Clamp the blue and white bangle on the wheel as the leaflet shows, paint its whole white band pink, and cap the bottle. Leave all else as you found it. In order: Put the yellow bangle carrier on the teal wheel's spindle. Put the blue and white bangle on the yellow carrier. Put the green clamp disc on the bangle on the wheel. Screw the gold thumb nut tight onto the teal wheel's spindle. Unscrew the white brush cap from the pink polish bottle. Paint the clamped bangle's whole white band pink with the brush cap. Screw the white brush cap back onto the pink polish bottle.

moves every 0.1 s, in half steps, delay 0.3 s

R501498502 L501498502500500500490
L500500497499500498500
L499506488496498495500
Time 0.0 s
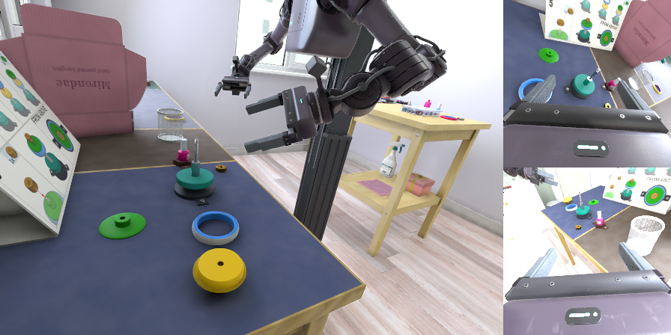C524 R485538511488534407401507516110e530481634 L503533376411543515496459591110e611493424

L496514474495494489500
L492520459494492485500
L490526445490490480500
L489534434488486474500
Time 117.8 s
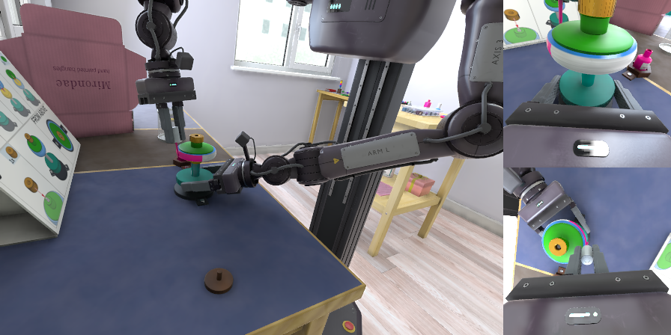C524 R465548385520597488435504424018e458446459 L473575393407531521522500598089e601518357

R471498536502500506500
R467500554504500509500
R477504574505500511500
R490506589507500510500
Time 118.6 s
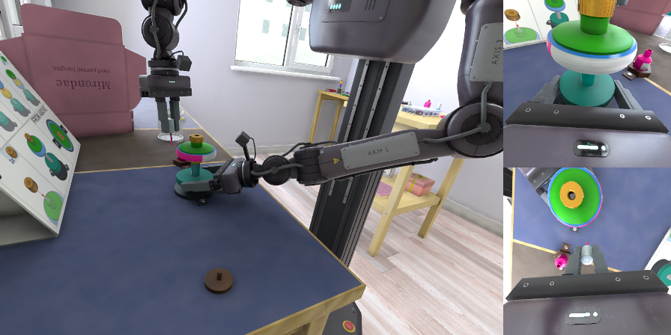C524 R457549406511599491435501424018e457443474 L473575393407531520521500598089e601518357

R507516571506500508500e513516552
R506520552505500506500
R506520528
R503514508
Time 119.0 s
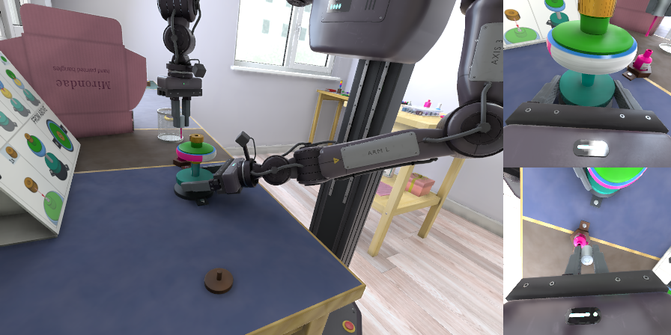C524 R458552426503600498435500424018e460443490 L473575393407531520521500598089e601518357

R503508500
hold
hold
hold
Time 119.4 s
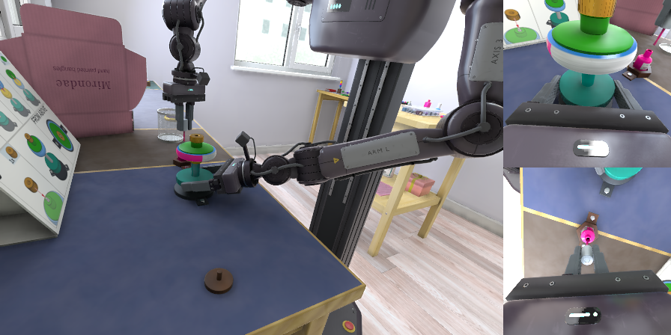C524 R459555432501600499435500424018e461446495 L473575393407531520521500598089e601518357

R502500499
R502506499
R503512498
R503518498
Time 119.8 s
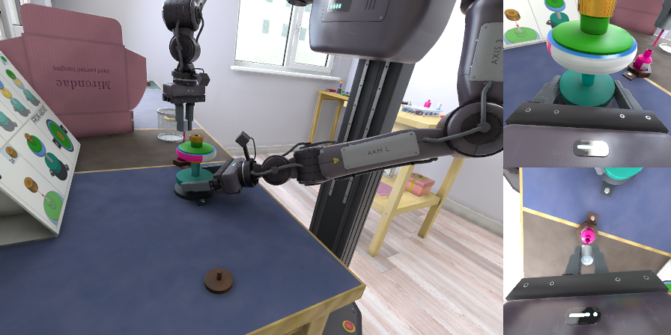C524 R459556432501600499435500424018e461446494 L473575393407531520521500598089e601518357

R502524499
R502528499
R503526500
R503524500
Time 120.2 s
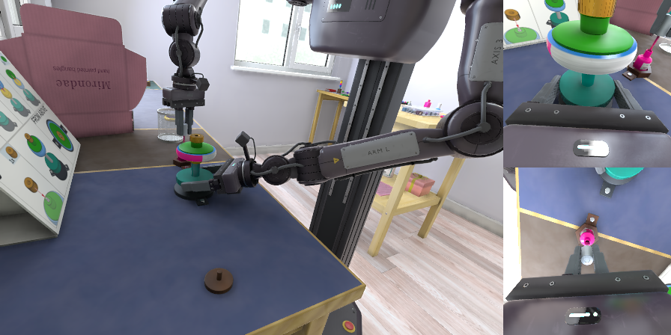C524 R459559431501600499435500424018e461447493 L473575393407531520521500598089e601518357

R503518500
R503510500
hold
hold
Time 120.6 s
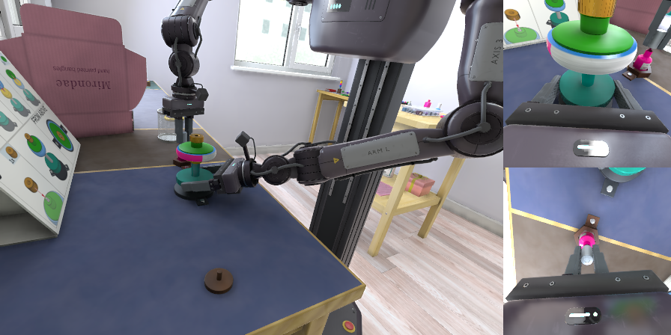C524 R459566431501600499435500424018e460450491 L473575393407531520521500598089e601518357

hold
hold
hold
R503490500
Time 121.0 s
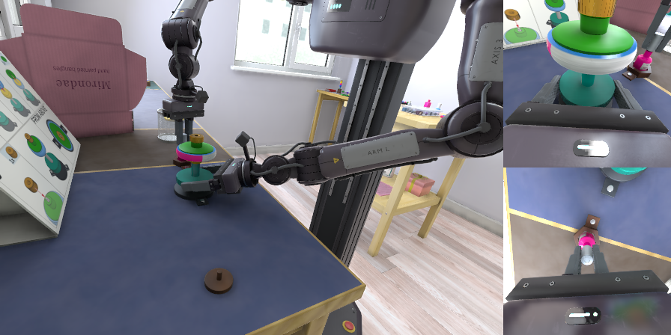C524 R458566431501600499435500424018e460451490 L473575393407531520521500598089e601518357

R503482500
R502468499
R502456499
R506450498
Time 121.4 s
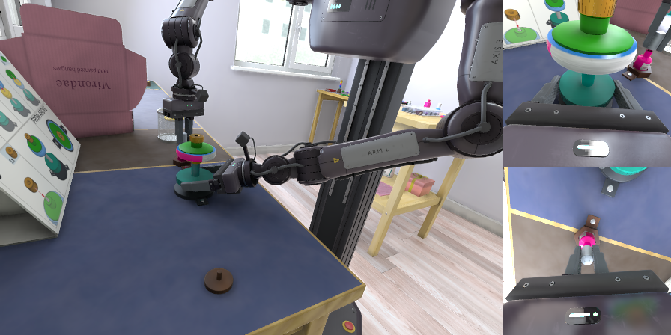C524 R459565431501600499435500424018e460450490 L473575393407531520521500598089e601518357

R510452493
R520460476498500507500
R535470457495500511500
R551478438493500515500e483494446
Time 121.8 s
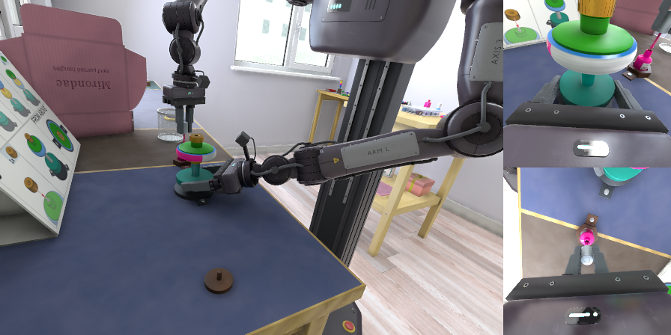C524 R459556431501600499435500424018e461447494 L473575393407531520521500598089e601518357

R559486425493500518500e480492418
R559490425494502519500e482502404
R555492430495502516500e489508404
R543492447497500512500e498504420
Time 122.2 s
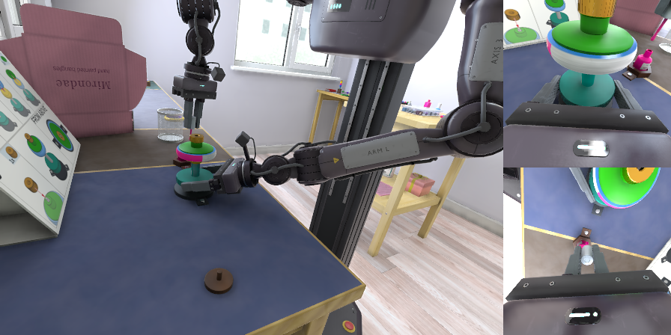C524 R467550420492600495435491424018e460445489 L473575393407531520521500598089e601518357

R527494463499500508500
R517498480501500504500
R512500489504500502500
R511498492504502499500
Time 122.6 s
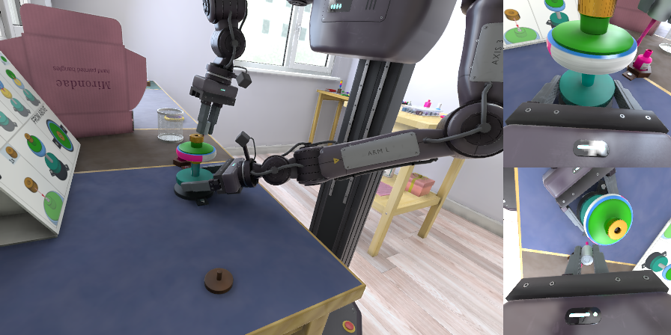C524 R478548406481598492437481425018e457446469 L473575393407531520521500598089e601518357

R513498491503502500500
R511498492503500500500
R513498491503500500500
R511498492503500500500
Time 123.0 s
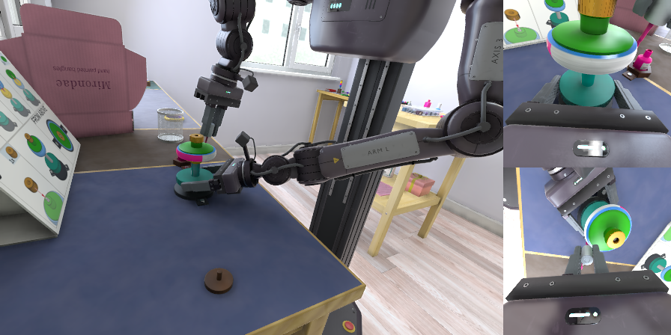C524 R480549404479598497436484425018e458446460 L473575393407531520521500598089e601517357

R510498490504500499500
R512498489504500499500e506494471
R510498490503500500500e506488468
R509498491503500500500e507488473
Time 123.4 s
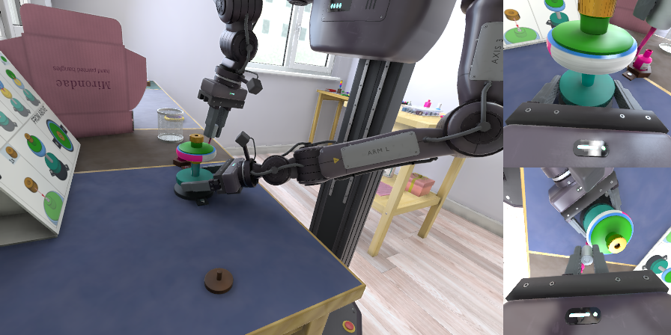C524 R482549403479598501436487425018e459446455 L473575393407531520522500598089e601517357

R507496490504500499500e509488471
R507496490503500498500e508490477
R506498488503500498500e505500484
R505498489503500498500e507500480
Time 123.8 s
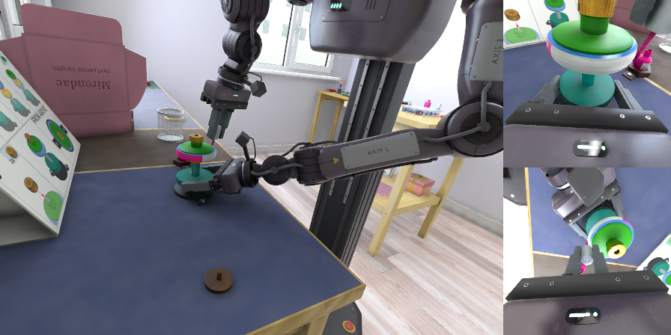C524 R485549401480598506435491424018e460445448 L473575393407531520522500598089e601517357

R505498489503498498500e509488479
R505498489503498498500e511486477
R505498489503500498500e509488481
R503498488503500498500
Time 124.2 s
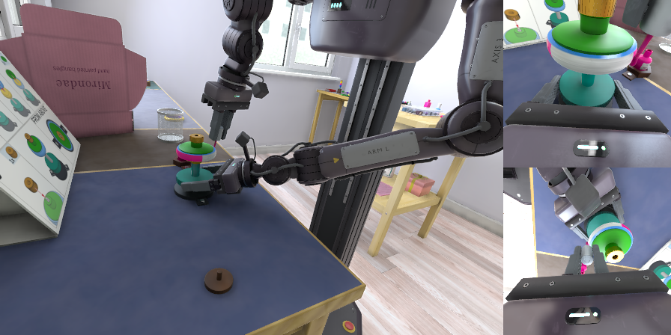C524 R486548399482598510435496424018e462443443 L473575393407531520522500598089e601517357

R502498489503500498500
R502498489503500498500
R502498489503500498500
R502498489502500496500
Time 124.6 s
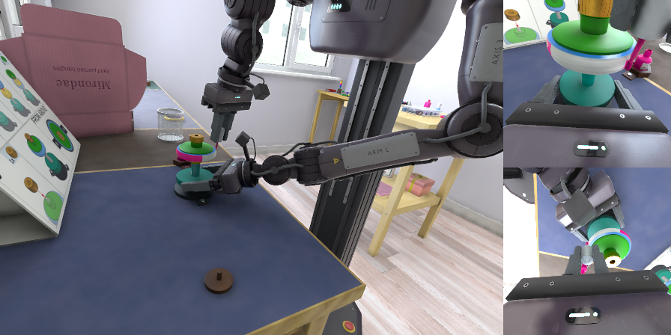C524 R487548396484598514435500424018e464441439 L473575393407531520522500598089e601518357

R501498487502498496500
R500500490e506498488
R500500493502500499500e510490483
R498498494500500497500e509486486
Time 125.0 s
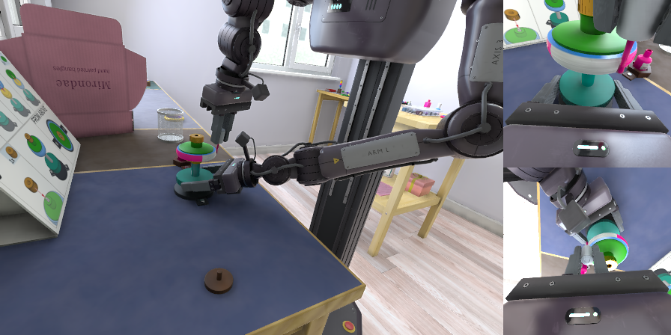C524 R488548394488598517435505424018e465442436 L473575393407531520522500598089e601518357

R499498496500500497500e507488490
hold
hold
R498498501
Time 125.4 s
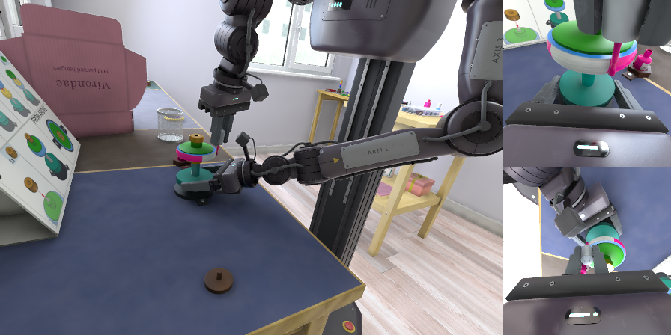C524 R488548392490598518436508424018e467440433 L473575393407531520522500598089e601517357

hold
hold
R497498502494500502500
R498498504488500501500
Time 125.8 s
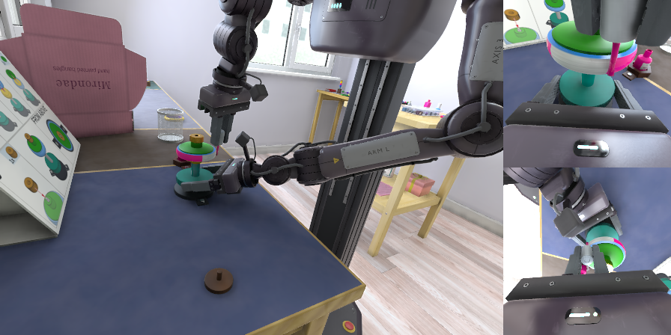C524 R488549392491598518435508424018e467439433 L473575393407531520522500598089e601517357

R496496508480500500500
R497496512472500498500
R495496516468500496500
R494496519469498495500
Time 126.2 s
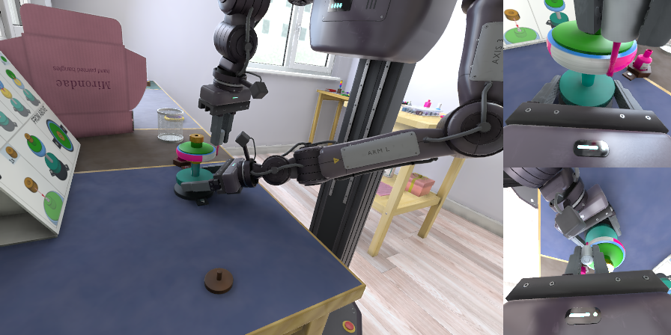C524 R488548392491599512436504424018e466439436 L473575393407531520522500598089e601517357

R494498522474498494500
R492498523478498494500
R493498518482498493500
R492500516488498494500e497516564
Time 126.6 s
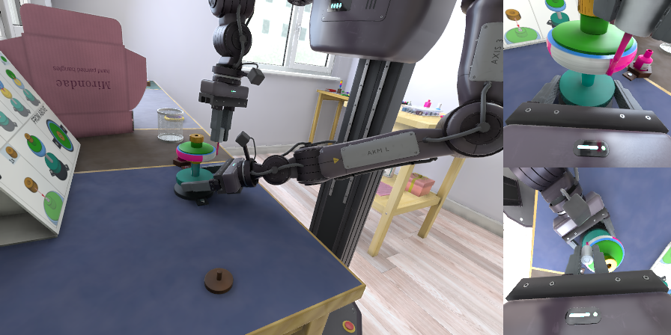C524 R488548395496599488436488424018e459439454 L473575393407531520521500598089e601518358

R492500513494500495500e499520543
R491498511498500497500e500514527
R491498509500500497500e501508522
R491498509500500497500e501502514
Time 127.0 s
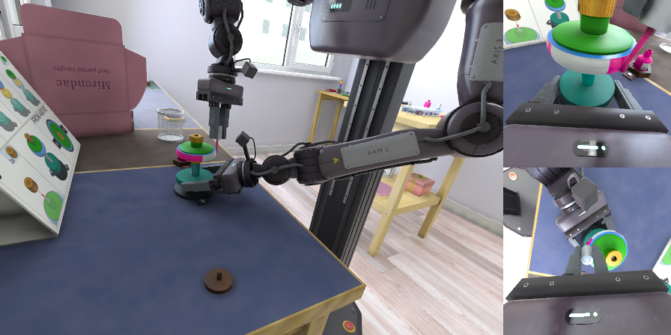C524 R486548398502597477436484425018e457441470 L473575393407531520521500598089e601518357

R491498509499500496500e502500516
R490498507499500496500
R489498508500500497500
R488498507500500497500
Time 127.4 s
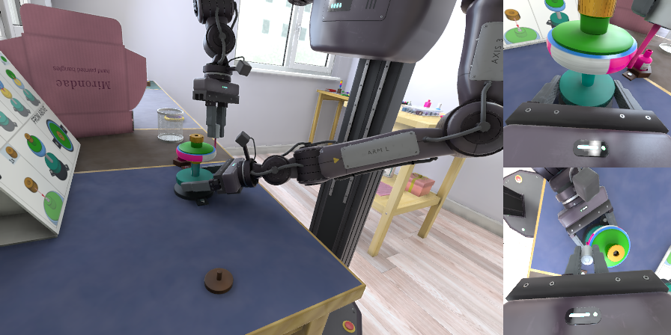C524 R485548400506597478436486424018e458443476 L473575393407531520521500598089e601517357

R489498505502502496500
R489498505502502496500
R488498504500500497500
R488498504500500497500
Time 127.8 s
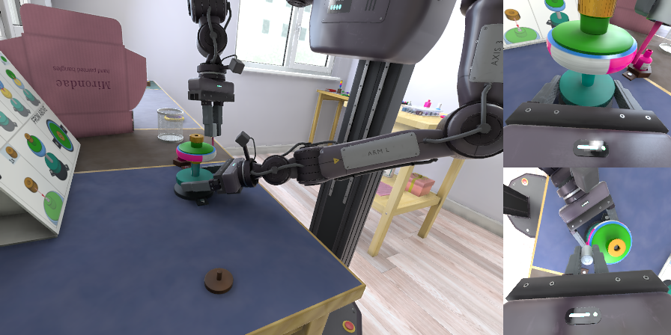C524 R483548402511597479436491424018e458443479 L473575393407531520521500598089e601518357

R488498504502500499500
R487498502503500498500
R488498501502502496500
R488496501500502497500
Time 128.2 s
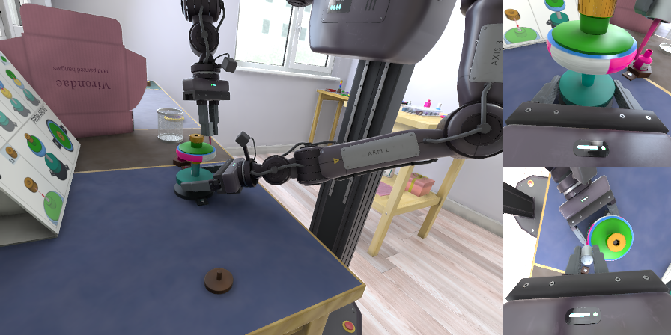C524 R481548403515597481436495424018e458443480 L473575393407531520521500598089e601518357

R487496499502500499500
R487498499503500498500
R489498498503500498500
R489498498502500499500
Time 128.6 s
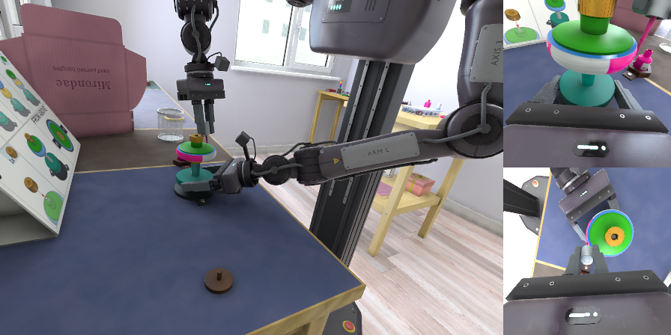C524 R478548404518597484435500424018e458442479 L473575393407531520521500598089e601518357

R488496501502500499500
R488496507503502500500
R483500525504502502500
R477504544506500505500
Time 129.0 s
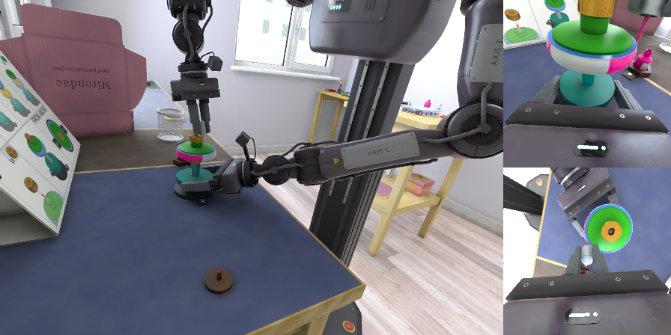C524 R476548405521597488436504424018e458442477 L473575393407531520521500598089e601518357

R468506561508498511500
R460508574509498516500e507506544
R456510576509500519500e510518555
R458512575509500519500e513522555
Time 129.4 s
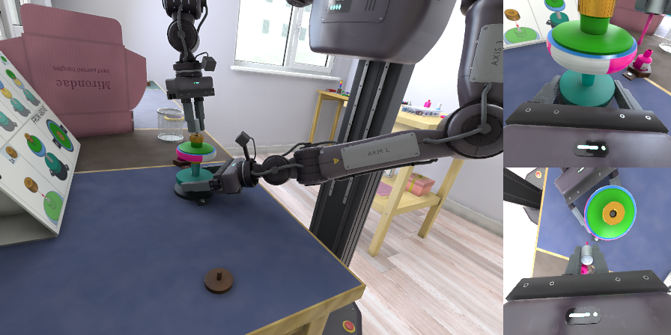C524 R471549411518598491435505424018e458441480 L473575393407531520521500598089e601518357

R466518559506500515500
R478522541505500511500
R490518520
R498514507
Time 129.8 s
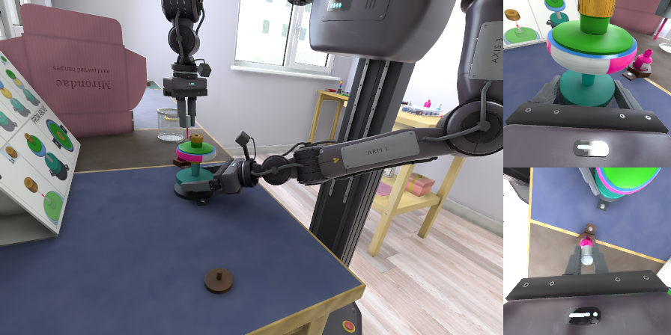C524 R461552428505600497435501424018e461444492 L473575393407531520521500598089e601517357

R501508502
hold
hold
R504500499
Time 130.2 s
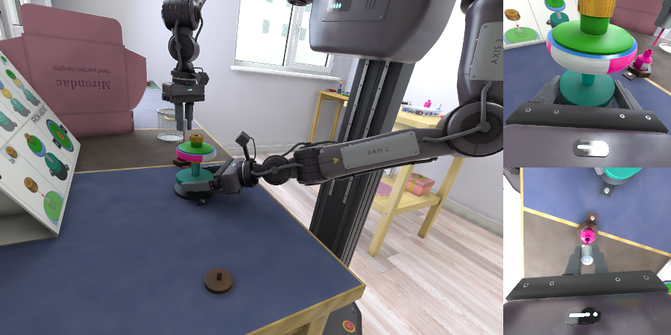C524 R458556432502600499435500424018e462446495 L473575393407531520521500598089e601517357

R503504498
R503512498
R503520498
R503524498
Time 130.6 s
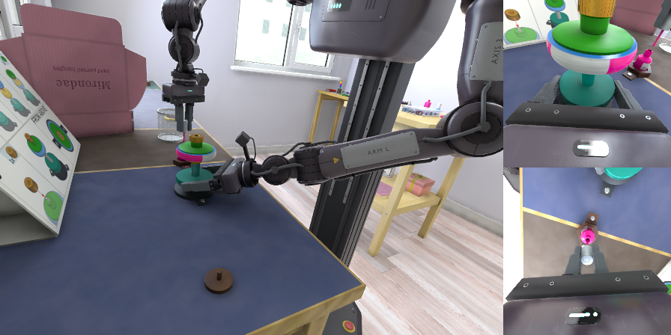C524 R458556432502600499435500424018e461446495 L473575393407531520521500598089e601517357

R502526499
R503526500
R503524500500500503500
R503518500
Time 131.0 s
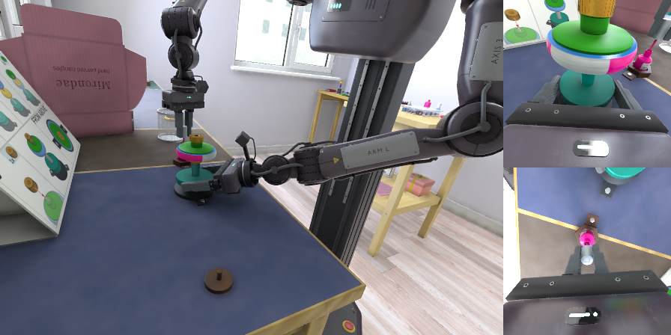C524 R459561431502600499435500424018e461448492 L473575393407531520521500598089e601517357

R503510500
hold
hold
hold
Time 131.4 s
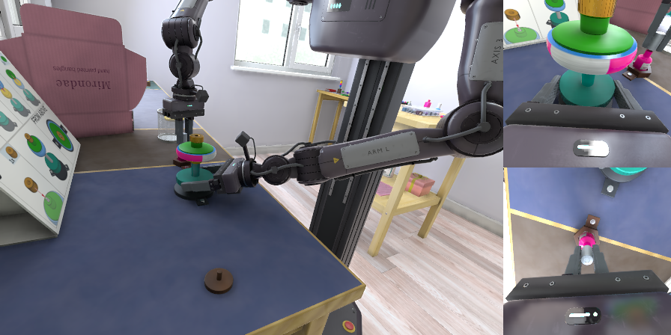C524 R459566431501600499435500424018e460450490 L473575393407531520521500598089e601517357

hold
R503490500
R503482500
R502468499
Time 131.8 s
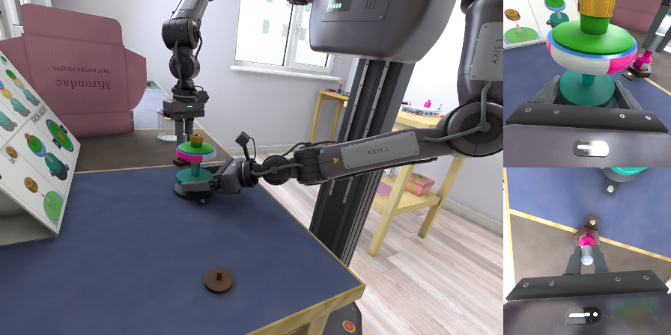C524 R459567431501600499435500424018e460451490 L473575393407531520521500598089e601517357

R502456499
R504452499
R511452495
R525460480504500502500e492482476
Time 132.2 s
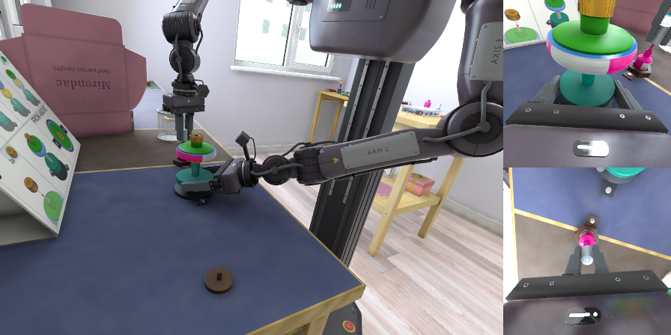C524 R459561431501600499435499424018e461449492 L473575393407531520521500598089e601517357

R543470464508500504500e484486445
R560480446509500506500e480494418
R573488437510500507500e481502393
R579490432511498509500e489502377
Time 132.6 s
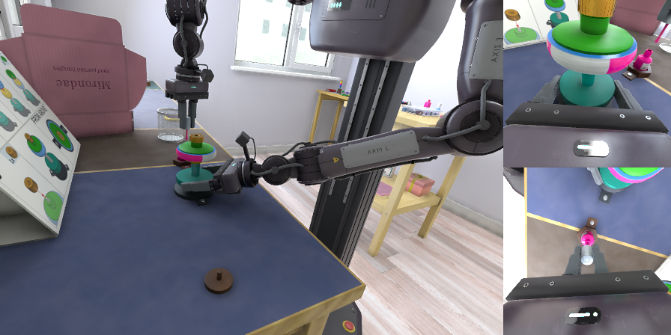C524 R462552428500600501435500424018e461445492 L473575393407531520521500598089e601517357

R581492431509498509500e501504366
R573492427509500509500e514502363
R560492426510500507500e529490363
R540496429509500506500e536484383
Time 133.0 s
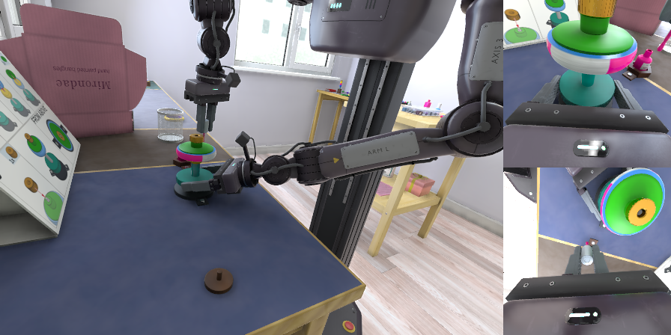C524 R478550414494599509436502424018e457445470 L473575393407531520521500598089e601517357

R519498437506500505500e537476409
R503498456504500502500e528484443
R494496475503500498500e512494476
R493498488502500496500e506498488
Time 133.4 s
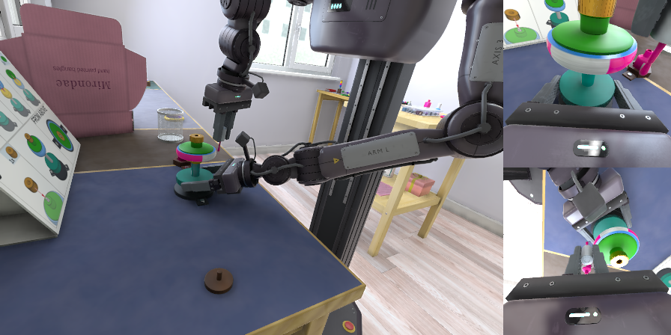C524 R489549398488598516435504424018e463443442 L473575393407531520521500598089e601518357

R496500491502500496500e502502493
R497500490502500496500
R496500488502500496500
R497498490502500496500
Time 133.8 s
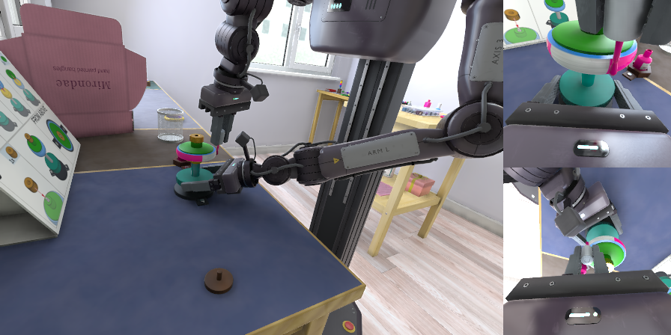C524 R488548392490598519435508424018e467440434 L473575393407531520522500598089e601518357

R496498491499500496500
R496498491499500496500
R494498492502500496500
R493500490500500497500
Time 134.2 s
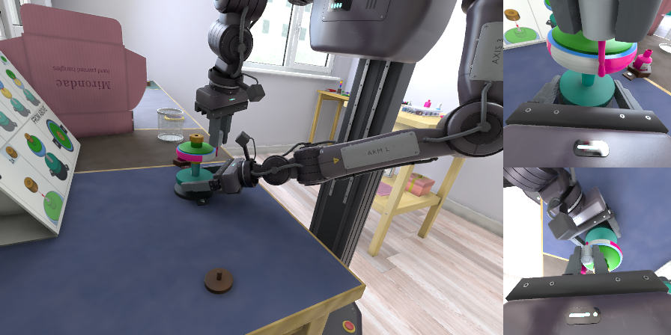C524 R488548389495598521435513425018e467441432 L473575393407531520522500598089e601517357

R494500492500500497500
R494498492500500497500
R492498493499500496500
R492498493499500496500
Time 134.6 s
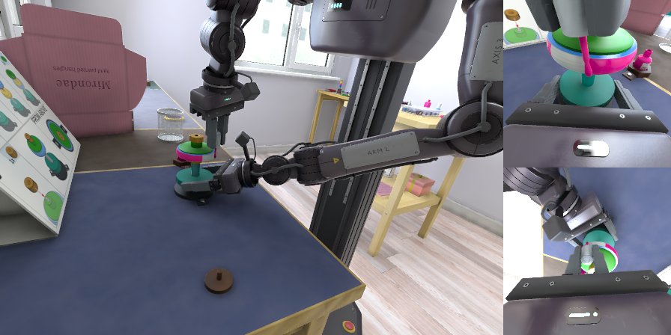C524 R487549387499598521436516425018e468442432 L473575393407531520522500598089e601517357

R491498494499500496500
R491498494499502496500
R491500494499502496500
R492500496499500496500
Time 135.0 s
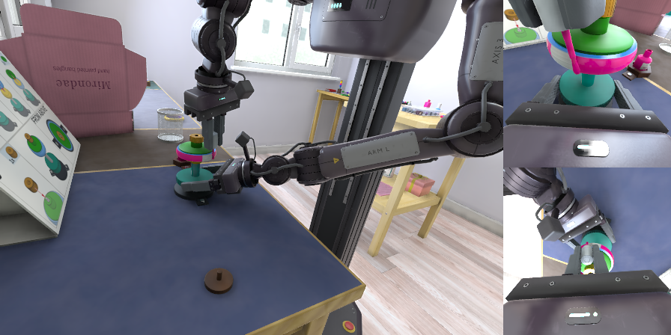C524 R486548384504598521437519425018e468442431 L473575393407531520522500598089e601517357

R490498497499500496500
R490498497498502497500
R490498497498502497500
R490500497498500497500
